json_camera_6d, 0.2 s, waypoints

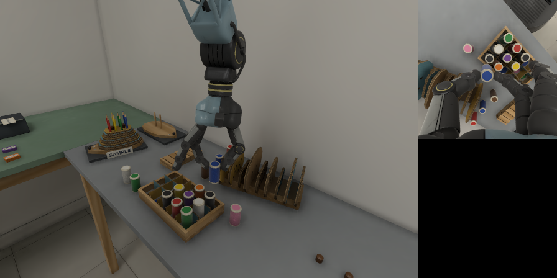R 16 61 585, -6 95 31, -99 -8 6, 24, tips 0 -26 176, 30 95 176, 0 22 178, -30 94 176. Base. Camera 477, 2 -89 -45
{"arm": {"position": [0.016, 0.061, 0.585], "rotation": [-0.082, 0.308, -0.948, -0.995, -0.083, 0.059], "gripper": 0.024, "thumb": [0.000, -0.026, 0.176], "index": [0.030, 0.095, 0.176], "middle": [0.000, 0.022, 0.178], "ring": [-0.030, 0.094, 0.176]}, "base": [0.000, 0.000, 0.000]}

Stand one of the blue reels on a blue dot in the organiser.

{"arm": {"position": [-0.028, 0.055, 0.605], "rotation": [-0.029, 0.306, -0.952, -0.998, -0.066, 0.009], "gripper": 0.010, "thumb": [0.000, -0.018, 0.173], "index": [0.030, 0.095, 0.176], "middle": [0.000, 0.010, 0.174], "ring": [-0.030, 0.094, 0.176]}, "base": [0.000, 0.000, 0.000]}
